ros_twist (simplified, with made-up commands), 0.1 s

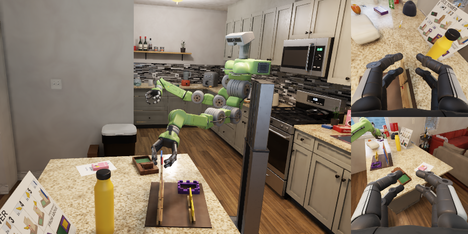R 658 -40 1276, 21 90 -38, 97 -22 0, 27, tips 18 -22 147, 18 21 146, -18 21 147, -18 -21 147. L 489 812 1175, 22 80 -56, 98 -16 16, 27, tips 18 21 147, 18 -22 146, -18 -22 147, -18 22 147. Base. Camera 390 1831 1620, 4 -97 -24, -100 -6 4

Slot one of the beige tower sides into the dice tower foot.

right_twist: {linear: {x: 0.000, y: -0.007, z: 0.000}, angular: {x: 0.00, y: 0.00, z: 0.00}}
right_gripper: {position: 0.028}
right_thumb: {thumb_x: 0.000, thumb_y: 0.000, thumb_z: 0.000}
right_index: {index_x: 0.000, index_y: 0.000, index_z: 0.000}
right_middle: {middle_x: 0.000, middle_y: 0.000, middle_z: 0.000}
right_ring: {ring_x: 0.000, ring_y: 0.000, ring_z: 0.000}
left_twist: {linear: {x: 0.000, y: -0.006, z: 0.005}, angular: {x: 0.00, y: 0.00, z: 0.00}}
left_gripper: {position: 0.027}
left_thumb: {thumb_x: 0.000, thumb_y: 0.000, thumb_z: 0.000}
left_index: {index_x: 0.000, index_y: 0.000, index_z: 0.000}
left_middle: {middle_x: 0.000, middle_y: 0.000, middle_z: 0.000}
left_ring: {ring_x: 0.000, ring_y: 0.000, ring_z: 0.000}
cmd_vel: {linear: {x: 0.000, y: 0.000}, angular: {z: 0.00}}
